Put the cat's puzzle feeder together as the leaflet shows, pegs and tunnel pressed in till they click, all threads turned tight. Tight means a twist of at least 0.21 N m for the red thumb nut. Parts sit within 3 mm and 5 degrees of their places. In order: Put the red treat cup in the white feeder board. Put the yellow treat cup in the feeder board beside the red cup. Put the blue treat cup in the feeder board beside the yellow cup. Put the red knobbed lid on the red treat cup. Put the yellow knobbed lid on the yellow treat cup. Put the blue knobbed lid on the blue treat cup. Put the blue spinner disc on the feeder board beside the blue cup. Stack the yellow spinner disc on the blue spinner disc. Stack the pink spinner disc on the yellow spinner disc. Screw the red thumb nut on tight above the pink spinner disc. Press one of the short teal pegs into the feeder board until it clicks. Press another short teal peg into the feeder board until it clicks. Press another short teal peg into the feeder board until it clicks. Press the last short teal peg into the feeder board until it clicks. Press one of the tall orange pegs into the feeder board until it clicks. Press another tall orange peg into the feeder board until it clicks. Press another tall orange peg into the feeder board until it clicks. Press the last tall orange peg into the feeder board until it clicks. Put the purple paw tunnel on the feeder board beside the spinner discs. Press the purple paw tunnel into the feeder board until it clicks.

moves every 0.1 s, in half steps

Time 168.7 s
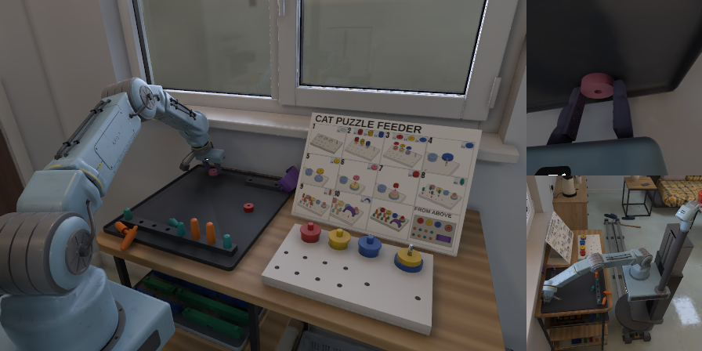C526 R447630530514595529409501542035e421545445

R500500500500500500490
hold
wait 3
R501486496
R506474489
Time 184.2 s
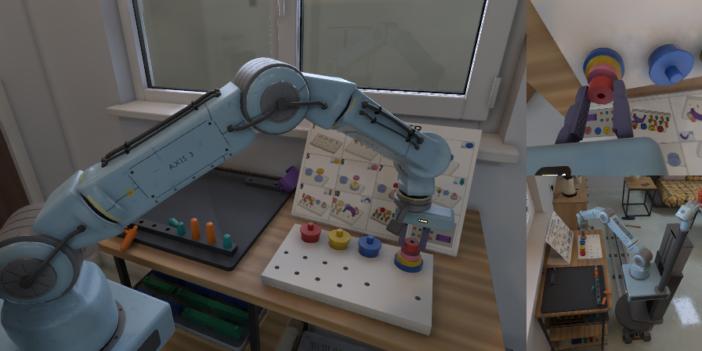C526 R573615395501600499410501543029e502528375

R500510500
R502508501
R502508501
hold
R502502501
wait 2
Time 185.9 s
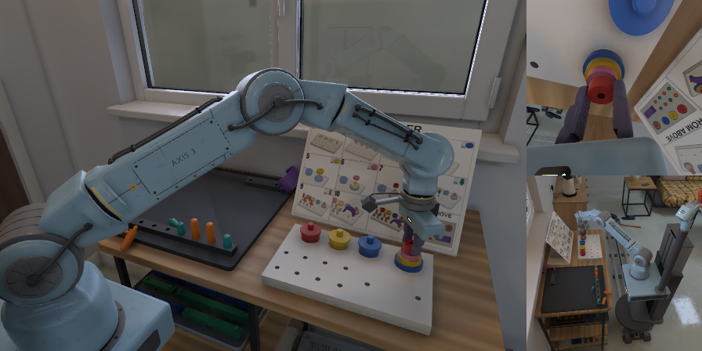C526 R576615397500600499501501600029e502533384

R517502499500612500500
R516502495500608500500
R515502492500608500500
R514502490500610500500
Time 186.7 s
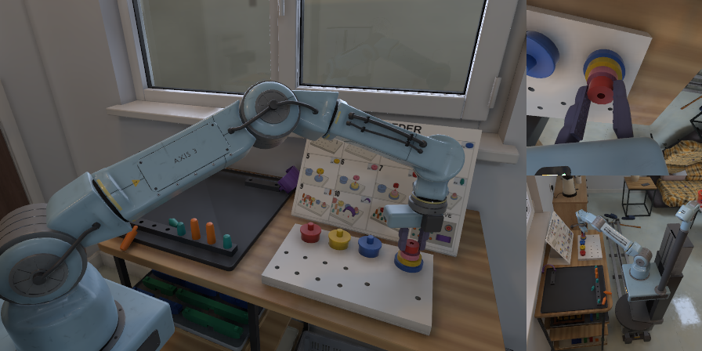C526 R580615394500600500600500499029e501541392

R500502487500610500500
R498502487500612500500
R495502488500612500500
R492502491500612500500
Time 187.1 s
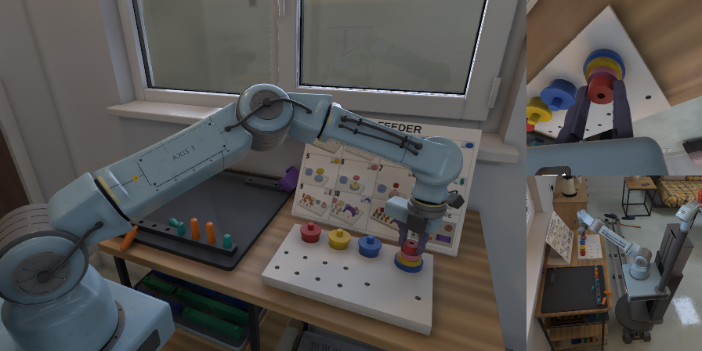C526 R578615391500600500566499425029e500543397

R492502493500610500500
R491502495500610500500
R490502497500606500500
R496502499500574500500
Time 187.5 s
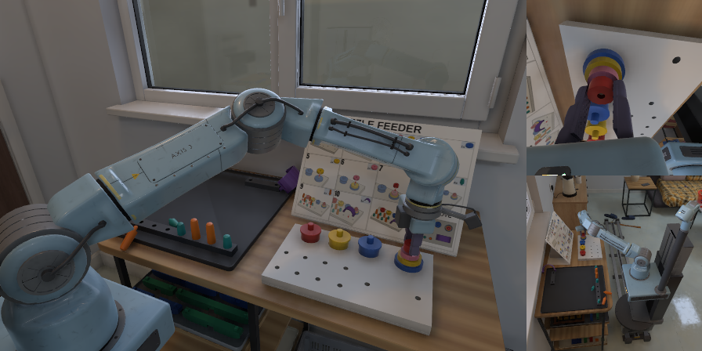C526 R575615390500600500484500401029e497547404

R498502499500542500500
R500502500501528498500
R500502500501526498500
R503502499500526500500
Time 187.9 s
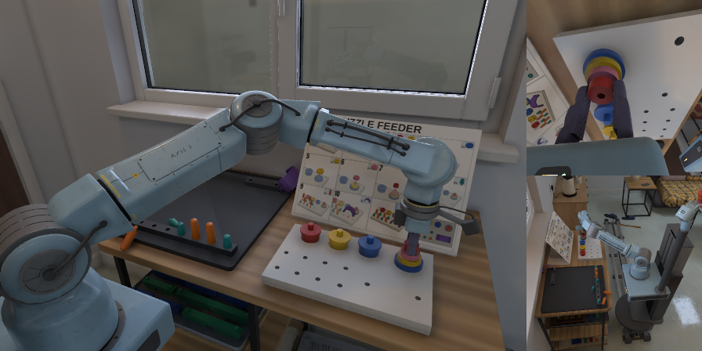C526 R575615391500600500464500407029e496548406

R503502499500522500500
R503502499501514498500
hold
hold
R500500500500500500500
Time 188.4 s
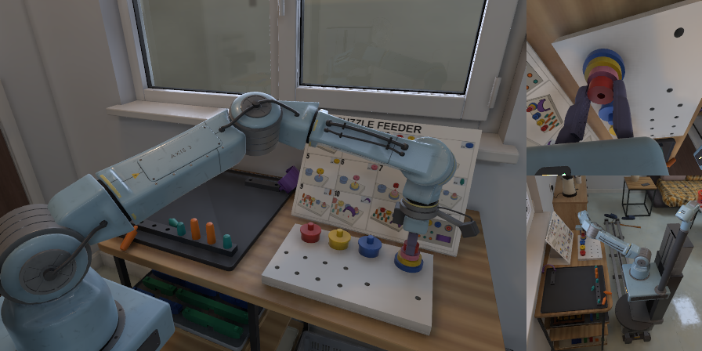C526 R574615391500600500456500410029e495549407

hold
hold
hold
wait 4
R500500500500500500510
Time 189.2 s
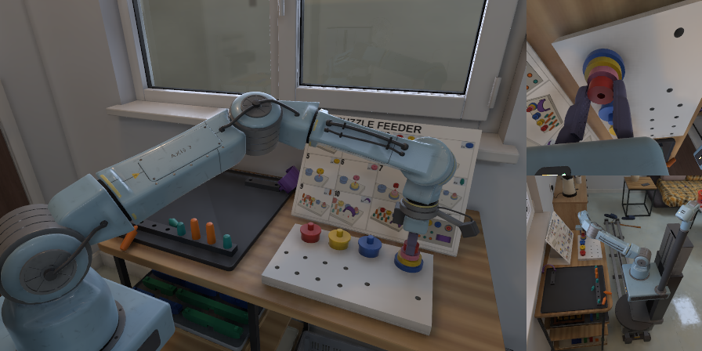C526 R574615391500600500456500410029e495549407

hold
hold
hold
hold
R503502497500482500500
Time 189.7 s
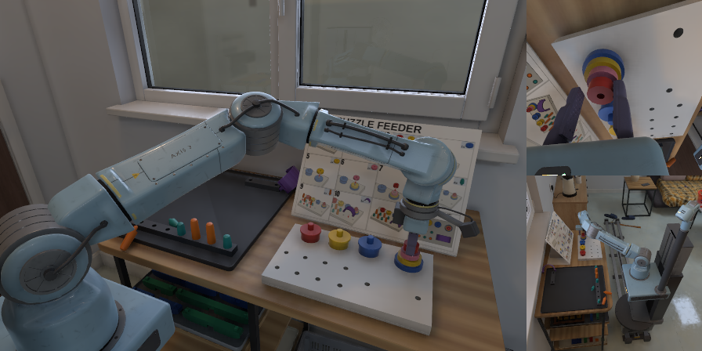C526 R574615391500600500456500410039e495549407

R507502492500452500500
R511502491501424498500
R516500495501404498500
R518500502500392500500
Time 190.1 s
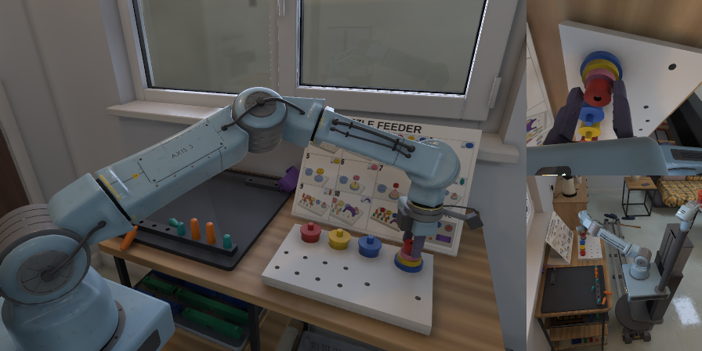C526 R576616389501600500498500400039e498545402

R517500505498390499500
R514498509500390500500
R513498512500390500500
R510500514500388500500
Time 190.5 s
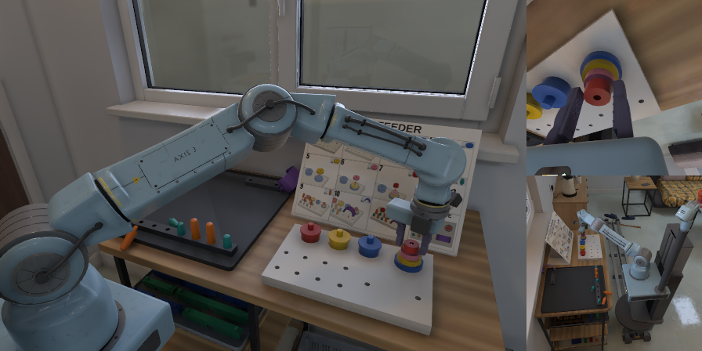C526 R580615391501600500574499433039e501543395

R507500517500390500500
R503500518500390500500
R499500516500390500500
R495500517500390500500
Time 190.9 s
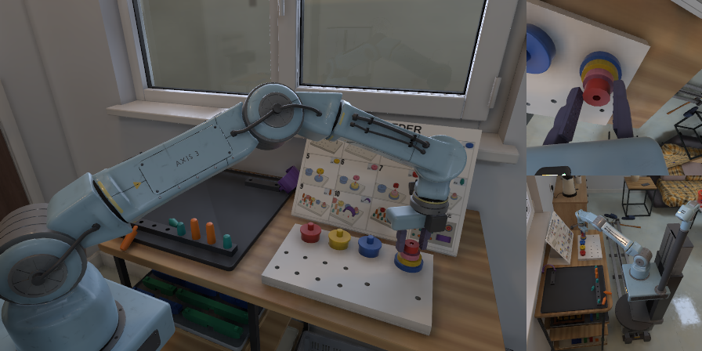C526 R581616394501600500599499512039e503541390

R493500517500390500500
R489500515498390499500
R486500512498390499500
R482500509500390500500
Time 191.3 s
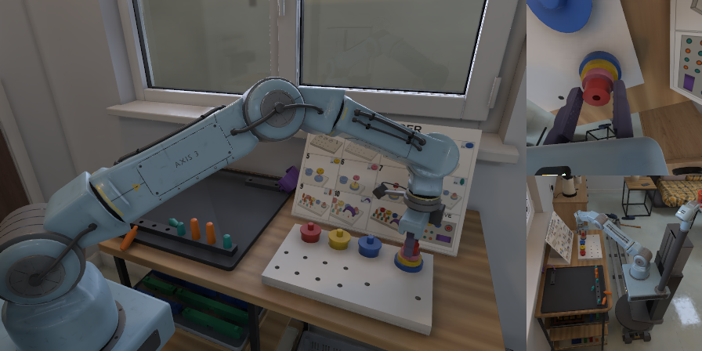C526 R579616398501600499557500582039e502537387

R482500503500388500500
R483500501500390500500
R482498498500388500500
R483500493500390500500
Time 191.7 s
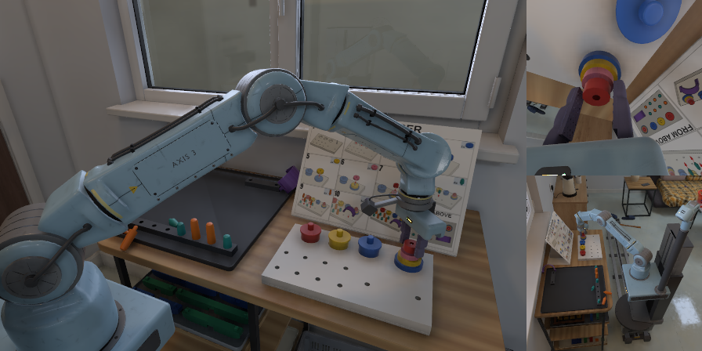C526 R575616398501600500465501594039e502531381

R485500489500392500500
R487500488500392500500
R490498486501390498500
R494500486500400500500
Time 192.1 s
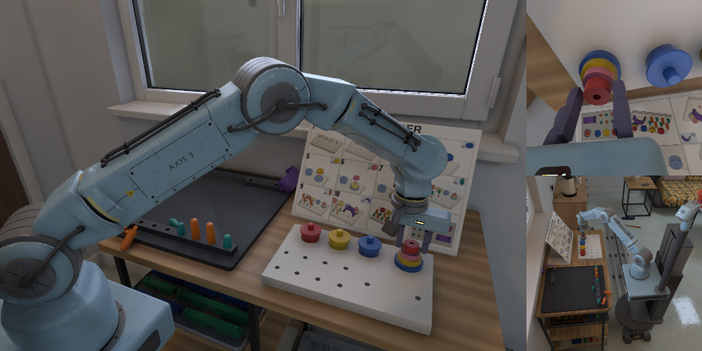C526 R572616396501600500407501536039e503528373

R498500487500418500500
R503500490500446500500
R508498496500478500461
R506500502
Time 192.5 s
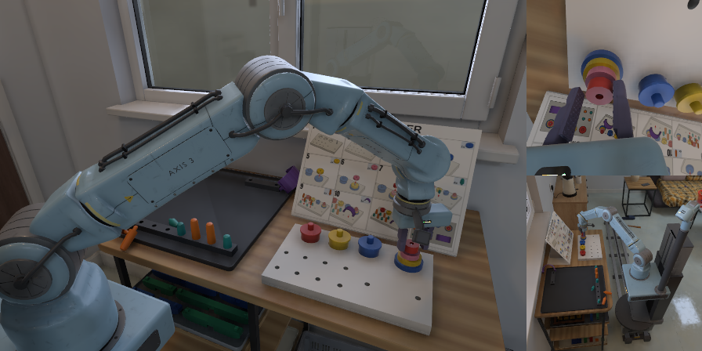C526 R572615394501600499400501494039e504528369

hold
hold
R500500500
hold
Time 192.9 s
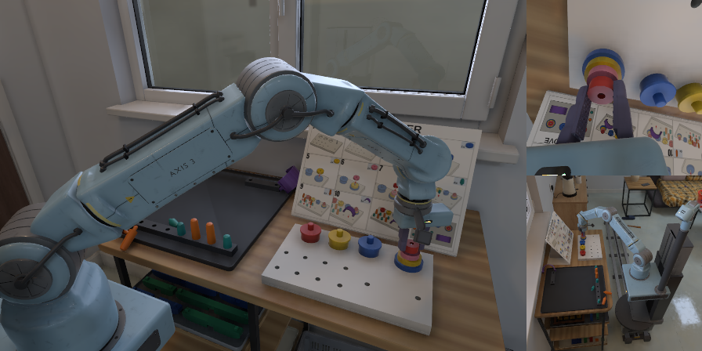C526 R573616394501600499400500494028e504528369

hold
hold
R499500502500530500500
R500500506500564500500
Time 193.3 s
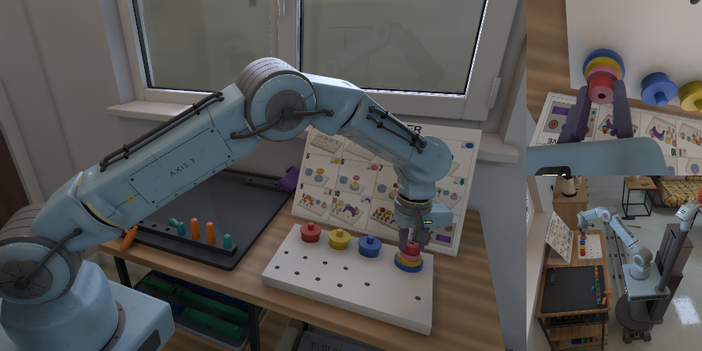C526 R573616394501600499400501497027e504528370

R503500511500588500500
R505500512500602500500
R507502511500610500500
R510502509500612500500
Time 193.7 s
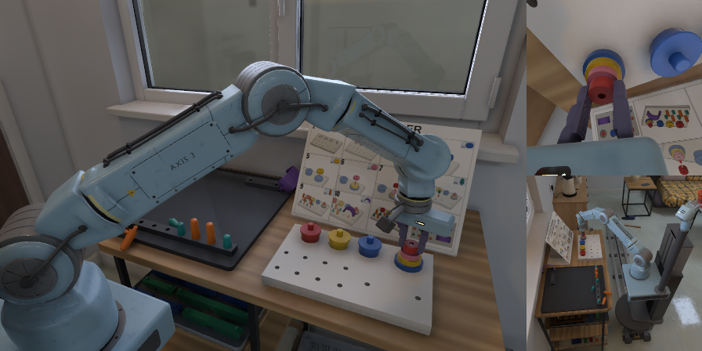C526 R574616396501600500429501570027e503530377

R510502507500610500500
R513502506500612500500
R512502502500610500500
R513502500500610500500
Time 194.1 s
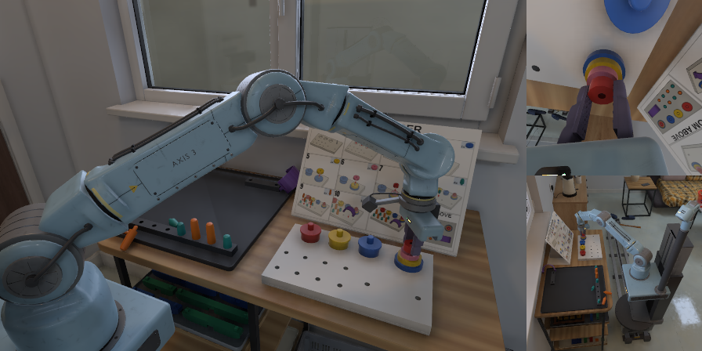C526 R576616397501600499506501600027e502533384

R513502498500610500500
R512502495500612500500
R511502493502612501500
R509502492502612501500
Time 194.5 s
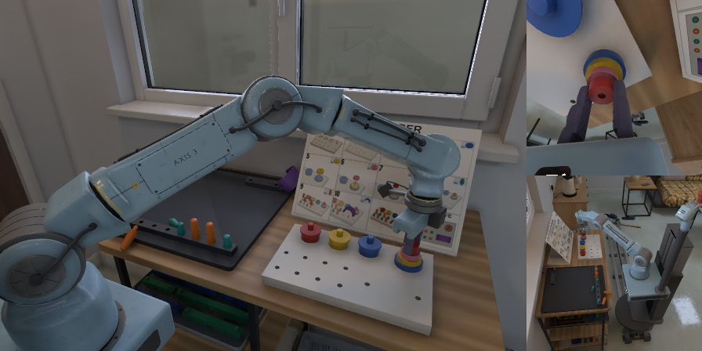C526 R579616396501600499579500562027e502538389

R507502490500612500500
R506502489500610500500
R502502488500610500500
R499502489500610500500
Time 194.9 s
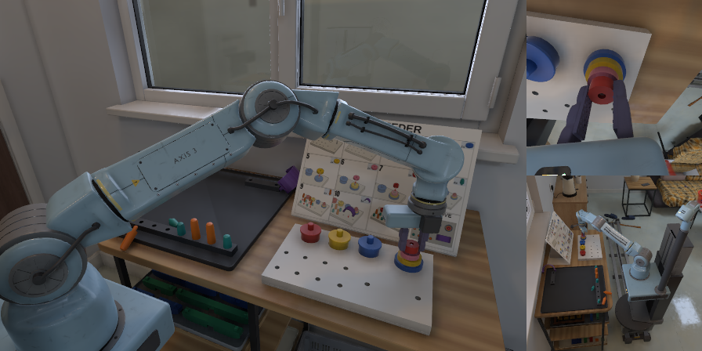C526 R579616393500600499598499482027e501541393

R497502489500612500500
R495502490500612500500
R494502492500610500500
R494502494500604500500
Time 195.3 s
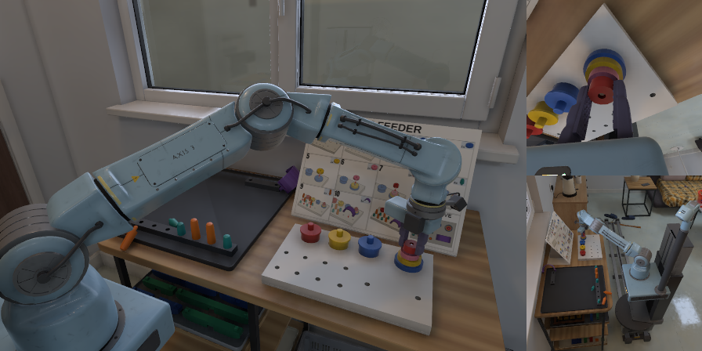C526 R578616391500600499560499420027e499544398

R495502496501578498500
R499502497501552498500
R499502497500540500500
R499502497500538500500
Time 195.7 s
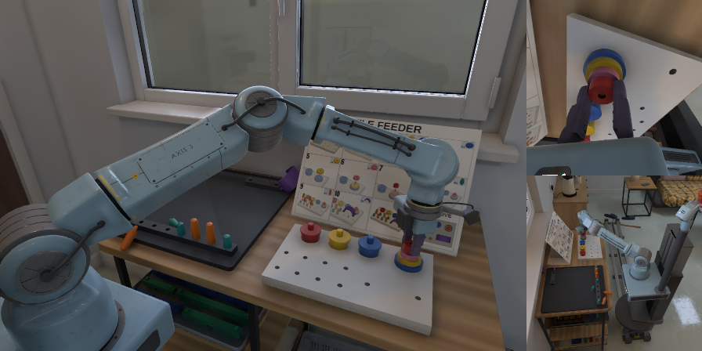C526 R576616391500600499506499400027e497545402

R499502497501536498500
R498502499501540498500
R498502499500552500500e493518517
R496502499500560500500
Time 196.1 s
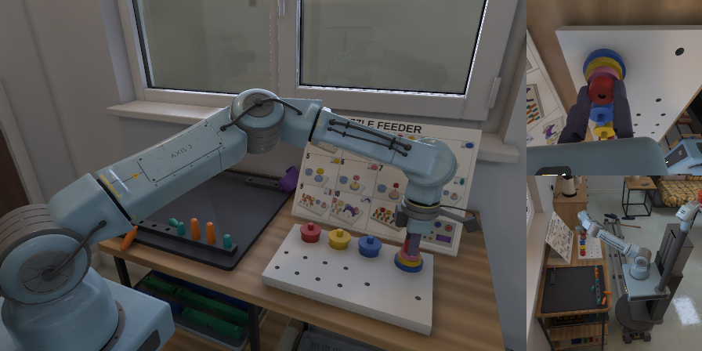C526 R575616391500600499473499404027e496548405

R498502499501540498500
hold
hold
R503502497500500500512
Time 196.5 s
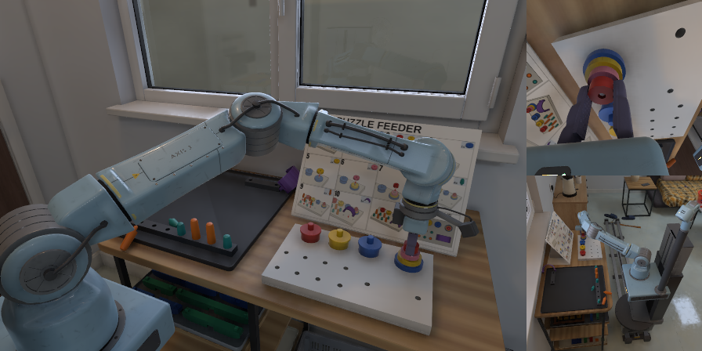C526 R574616391500600499457500410027e495549407

hold
hold
hold
R500500500501494498500
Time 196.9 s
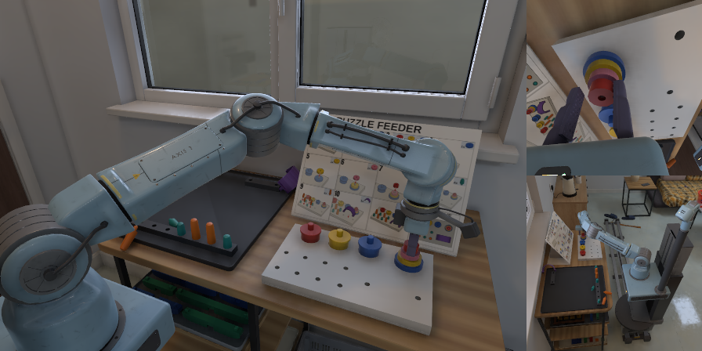C526 R575616391500600499457499410039e496549406

R502500494501470498500
R506500489500440500500
R511500491500412500500
R516500497500396500500
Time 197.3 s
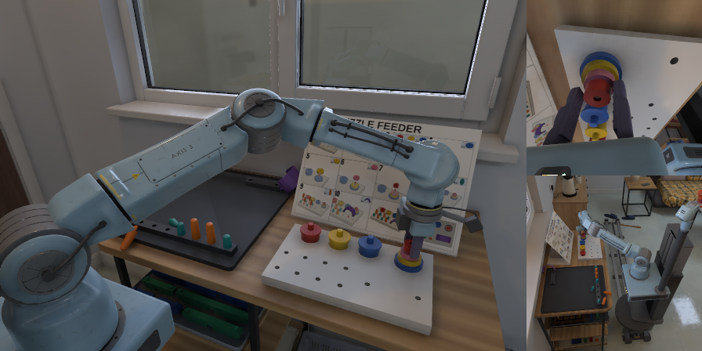C526 R576616389501600500488500401039e497546403

R517498505500392500500
R517500507500390500500
R515500511500388500500
R511500512500390500500
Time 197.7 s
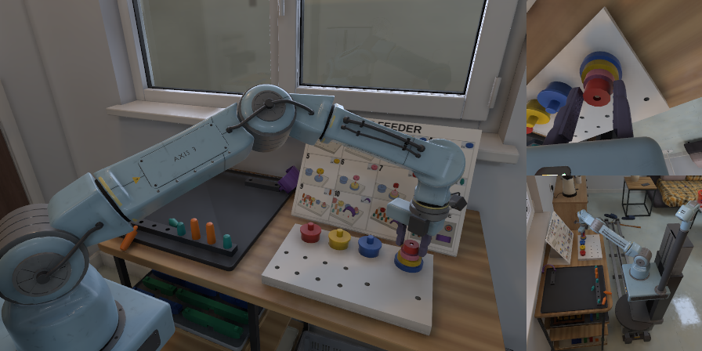C526 R580616391501600500573499432039e501543395

R508500515498390499500
R505498518500392500500
R502500520500390500500
R499500516500388500500
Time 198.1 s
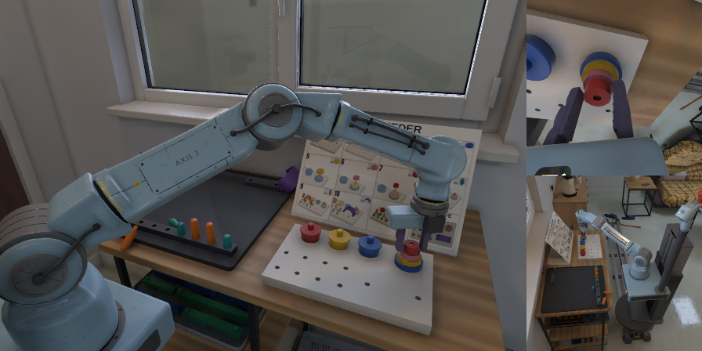C526 R581616394501600500600499499039e502541391

R493500517500388500500
R491500516500390500500
R488500513498390499500
R484500510498390499500
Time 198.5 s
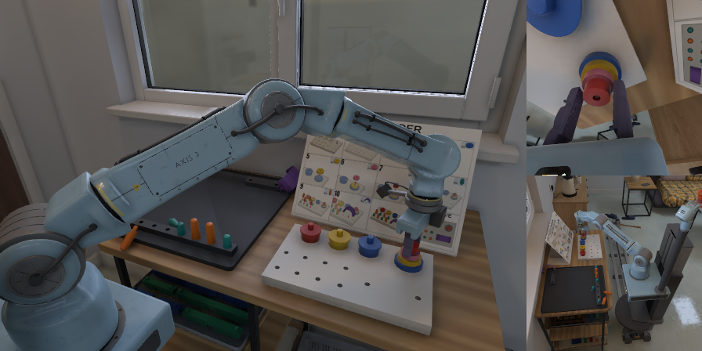C526 R579616397501600500566500575039e503538387

R481498507500390500500
R482500503500388500500
R483500501500388500500
R482500496500390500500
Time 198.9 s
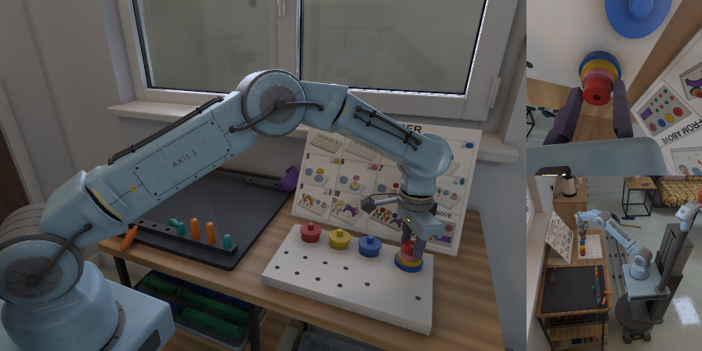C526 R575616399501600500476501597039e502532382

R484498491500390500500
R485500487500390500500
R488500486500390500500
R492500485500392500500
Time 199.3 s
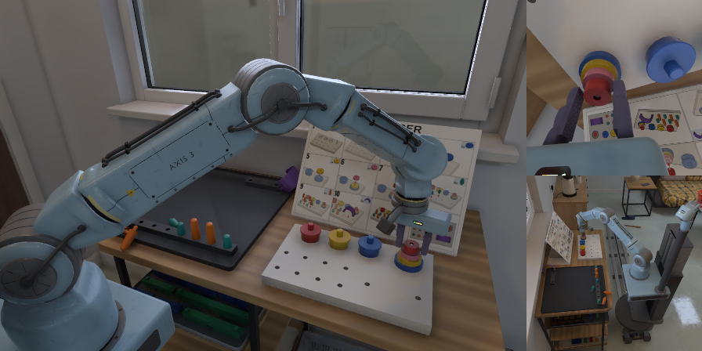C526 R572616396500600499411501546039e503528374

R496500486501408498500
R499500489501428498500
R504498493500458500500
R508500496500486500461
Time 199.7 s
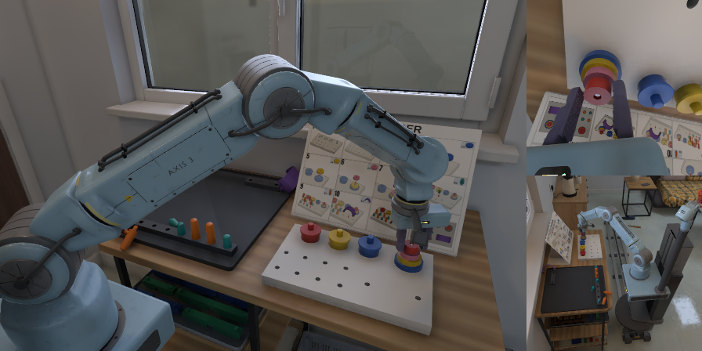C526 R572616394501600500400501493039e504527369

R506500500
R502500501
hold
hold
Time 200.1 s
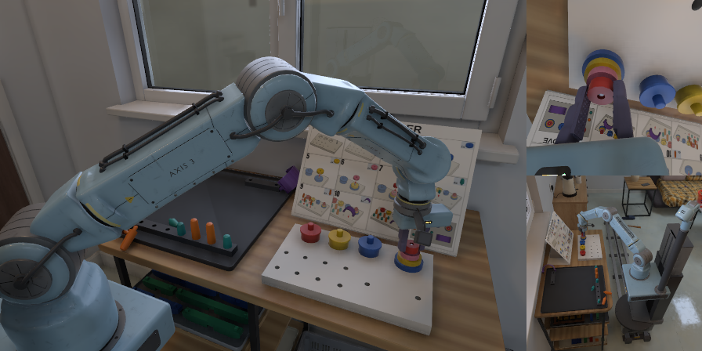C526 R573616394501600500400501492029e504528369

hold
hold
hold
R501500504500530500500
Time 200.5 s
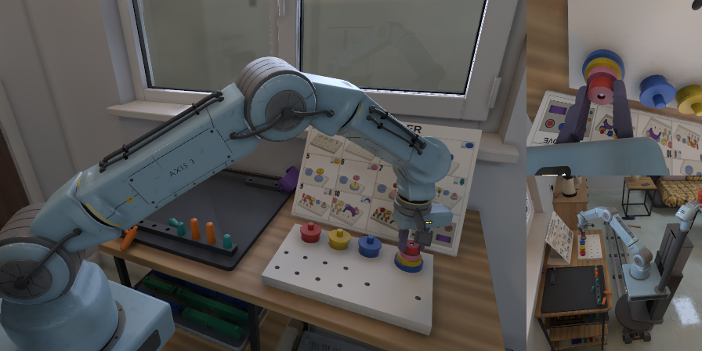C526 R573616394501600500400501493028e504528369

R499500508500564500500
R503502511500588500500
R505502512499602502500
R507502511499608502500
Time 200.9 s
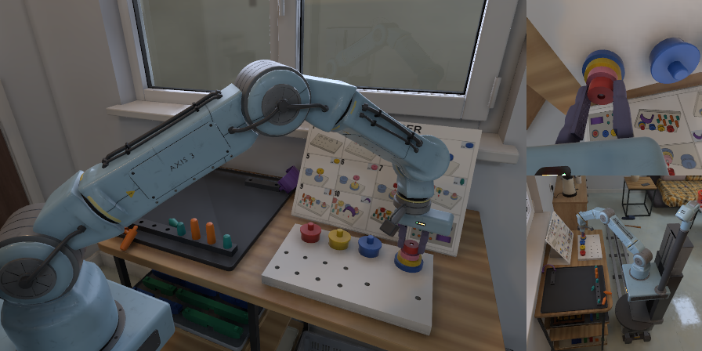C526 R573616396501600499421501562028e503529375

R510502509502610501500
R510502507502610501500
R513502504502610501500
R512502502502612501500
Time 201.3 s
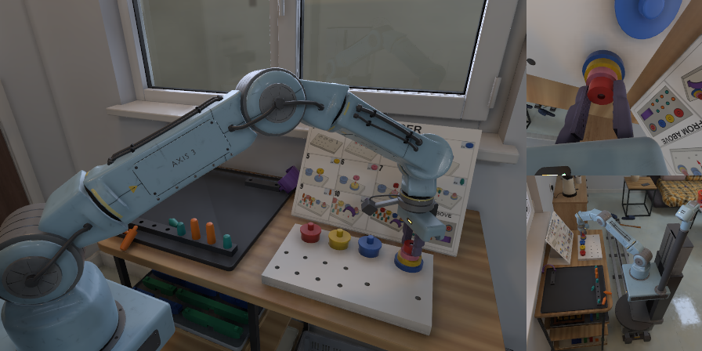C526 R576616397501600499493501600028e502532382

R513502500502610501500
R512502495502612501500
R513502493502610501500
R509502490502610501500
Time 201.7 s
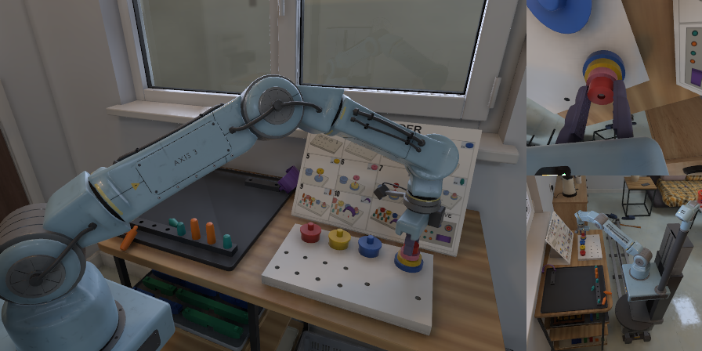C526 R578616397501600499563500578028e502537388

R507502490502612501500
R506502489502610501500
R504502489500610500500
R500502487500612500500
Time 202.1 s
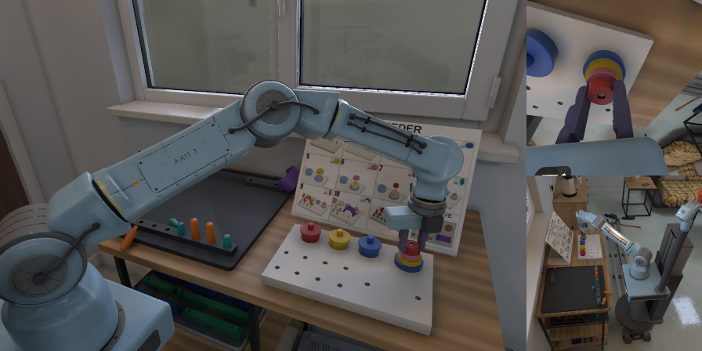C526 R580616394501600499600499493028e501540392

R498502487500612500500
R495502488502610501500
R493502489500610500500
R490502491500610500500
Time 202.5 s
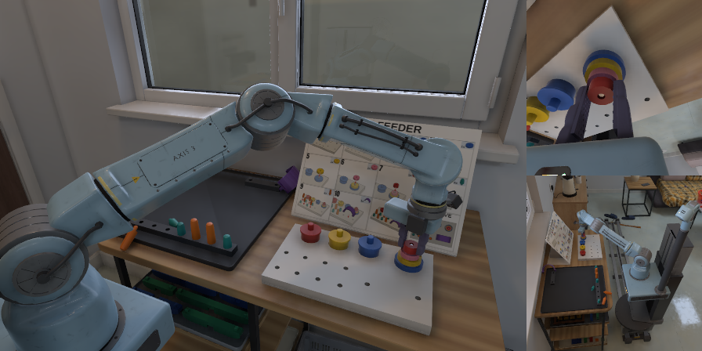C526 R578616391501600499561499420028e500543397

R489502494500610500500
R489502496500610500500
R488502498500610500500e487526536
R491502501500592500500
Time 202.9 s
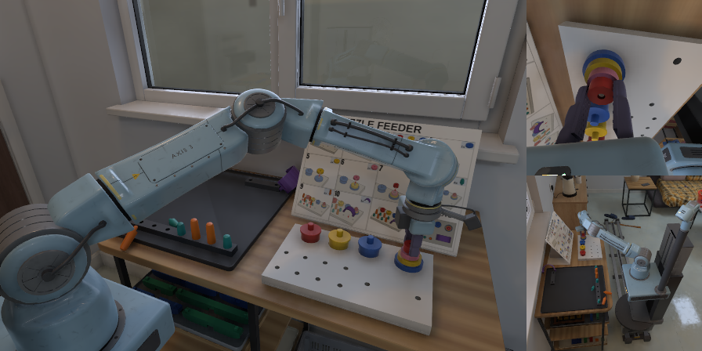C526 R575616391500600499482500402028e497547404

R493502502500574500500
R497502501500542500500
hold
hold
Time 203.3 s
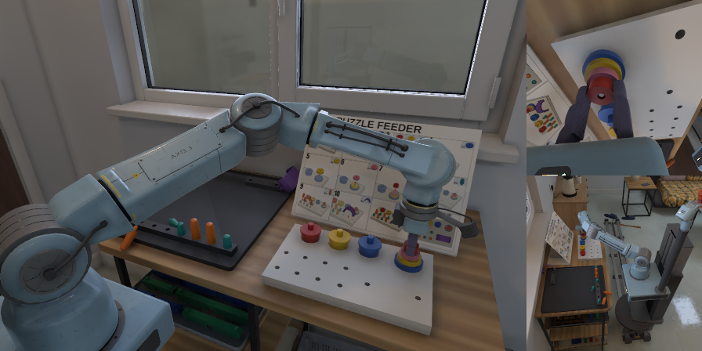C526 R574616391500600499457500410028e496549407

R500500500500500500500
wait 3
R500500500500498500511
hold
R500500500500500500500
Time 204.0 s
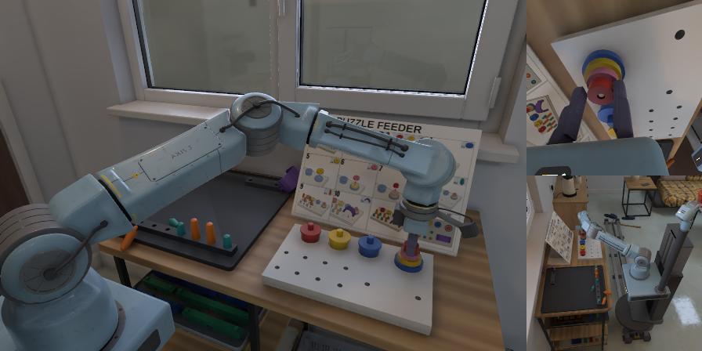C526 R574616391500600499458500409035e495549407

hold
R502500501500498500500
R504502495500476500500
R506502489501446498500
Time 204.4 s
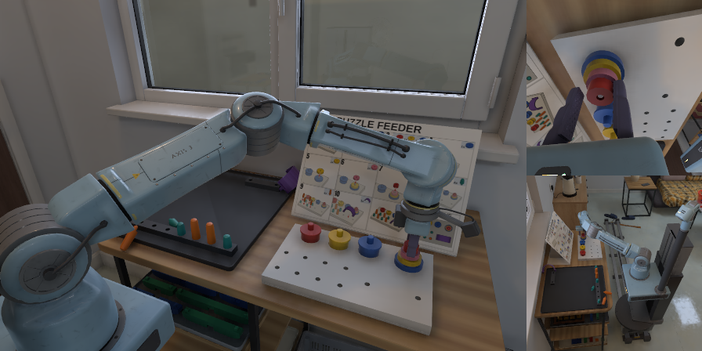C526 R575616390500600499465500406039e496549406

R511500491501420498500
R516500497500402500500
R518500502500394500500
R515500505500394500500
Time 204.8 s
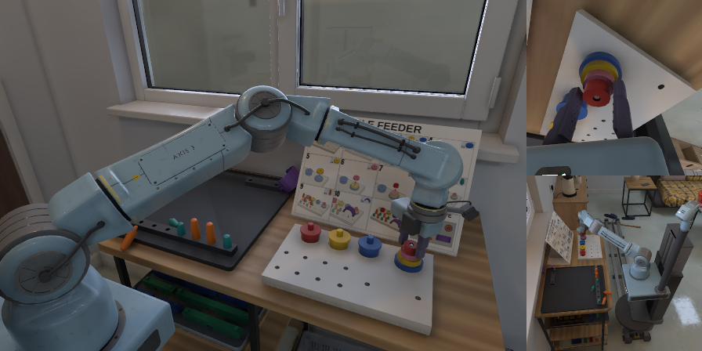C526 R578616390501600500543500410039e499545399

R513500511500392500500
R513500512500390500500
R510500514500392500500
R507500517500392500500
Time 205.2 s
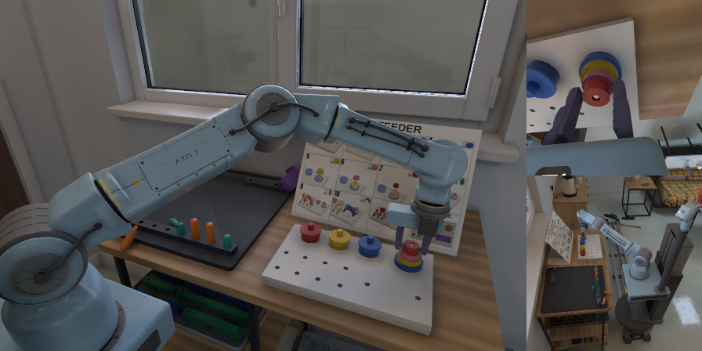C526 R581616392501600500596499471039e502543393

R502498520498390499500
R498498518498390499500
R495500515500394500500
R493502515500394500500
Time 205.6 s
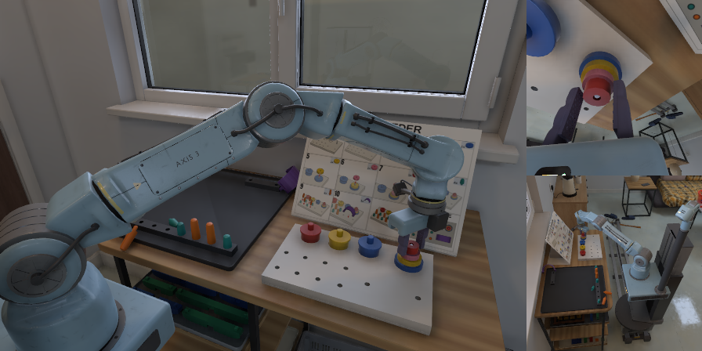C526 R580616396501600500586499552039e503540389

R487500515500392500500
R486500512500390500500
R485498508500394500500
R482500505500392500500
